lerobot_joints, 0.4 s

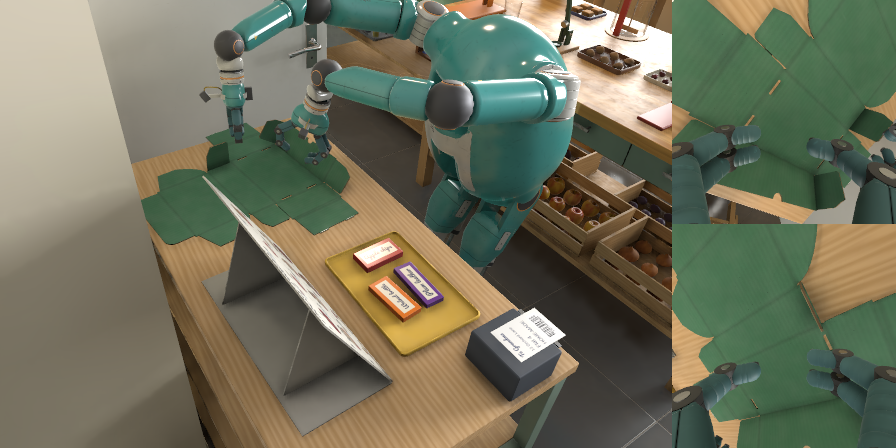R joints 108 53 -91 57 -63 75 -50, 647 -211 98, 9 22 -97, -28 -93 -24, 44, tips 0 -31 130, 12 30 131, -12 30 131. L joints 115 33 -86 82 -86 67 30, 546 -69 103, 24 -21 -95, 67 -67 32, 44, tips 0 31 130, 12 -30 131, -12 -31 131. Torso joints 454. Base. Camera 1040 992 888, -38 -66 -65, -87 48 2
{"right_j1.pos": 108.0, "right_j2.pos": 52.7, "right_j3.pos": -91.3, "right_j4.pos": 56.8, "right_j5.pos": -63.3, "right_j6.pos": 74.7, "right_j7.pos": -49.7, "right_grip.pos": 35, "right_thumb_x.pos": 0.0, "right_thumb_y.pos": -31.3, "right_thumb_z.pos": 129.6, "right_index_x.pos": 11.5, "right_index_y.pos": 29.8, "right_index_z.pos": 130.7, "right_middle_x.pos": -11.5, "right_middle_y.pos": 29.8, "right_middle_z.pos": 130.7, "left_j1.pos": 114.6, "left_j2.pos": 33.3, "left_j3.pos": -85.6, "left_j4.pos": 82.3, "left_j5.pos": -86.2, "left_j6.pos": 66.6, "left_j7.pos": 29.9, "left_grip.pos": 35, "left_thumb_x.pos": 0.0, "left_thumb_y.pos": 30.7, "left_thumb_z.pos": 129.7, "left_index_x.pos": 11.5, "left_index_y.pos": -30.0, "left_index_z.pos": 130.6, "left_middle_x.pos": -11.5, "left_middle_y.pos": -30.7, "left_middle_z.pos": 131.2, "t1.pos": 454.4, "forward.pos": 0.0, "left.pos": 0.0, "turn_left.pos": 0.0}

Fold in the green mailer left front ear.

{"right_j1.pos": 111.9, "right_j2.pos": 62.1, "right_j3.pos": -97.8, "right_j4.pos": 77.6, "right_j5.pos": -67.5, "right_j6.pos": 62.1, "right_j7.pos": -15.4, "right_grip.pos": 35, "right_thumb_x.pos": 0.0, "right_thumb_y.pos": -30.4, "right_thumb_z.pos": 129.1, "right_index_x.pos": 11.5, "right_index_y.pos": 30.1, "right_index_z.pos": 131.3, "right_middle_x.pos": -11.5, "right_middle_y.pos": 29.9, "right_middle_z.pos": 130.6, "left_j1.pos": 118.4, "left_j2.pos": 36.2, "left_j3.pos": -89.1, "left_j4.pos": 95.4, "left_j5.pos": -91.6, "left_j6.pos": 69.6, "left_j7.pos": 65.9, "left_grip.pos": 35, "left_thumb_x.pos": 0.0, "left_thumb_y.pos": 30.7, "left_thumb_z.pos": 129.9, "left_index_x.pos": 11.5, "left_index_y.pos": -30.5, "left_index_z.pos": 131.3, "left_middle_x.pos": -11.5, "left_middle_y.pos": -30.4, "left_middle_z.pos": 131.2, "t1.pos": 454.7, "forward.pos": 0.0, "left.pos": 0.1, "turn_left.pos": 0.0}
